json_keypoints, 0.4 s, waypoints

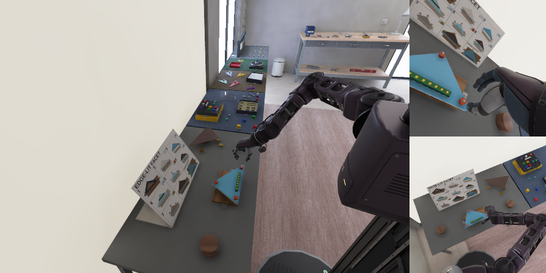R 440 -202 867, 0 -1 -100, 100 0 0, 31, tips 12 17 104, 20 61 105, 6 61 105, -9 34 55, -18 32 50. Base. Camera 276 492 1501, 37 -72 -59, -90 -43 -3
{"arm": {"points": [440.4, -201.5, 987.3, 414.6, -202.2, 867.3, 466.1, -202.2, 867.3], "thumb": [12.5, 17.3, 104.4], "index": [20.1, 61.4, 105.1], "middle": [5.5, 61.3, 105.0], "ring": [-8.5, 33.7, 55.3], "little": [-18.0, 32.4, 49.7]}, "base": [0.0, 0.0, 0.000]}

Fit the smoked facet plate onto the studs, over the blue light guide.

{"arm": {"points": [449.6, -185.1, 987.7, 431.2, -205.7, 869.2, 470.5, -200.2, 868.8], "thumb": [12.5, 23.4, 104.4], "index": [20.1, 54.1, 105.2], "middle": [5.5, 54.6, 105.1], "ring": [-8.7, 34.4, 54.6], "little": [-17.4, 32.6, 49.3]}}
